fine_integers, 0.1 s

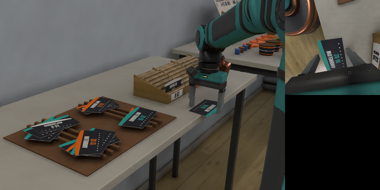R 376 -417 9, 0 0 -100, 100 -6 0, 85. Camera 16 602 430, 48 -81 -34, -86 -51 2
37583,-41689,867,-22865,-21528,-68,8549

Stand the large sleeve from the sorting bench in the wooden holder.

37467,-41941,1265,-23173,-21819,-641,8549
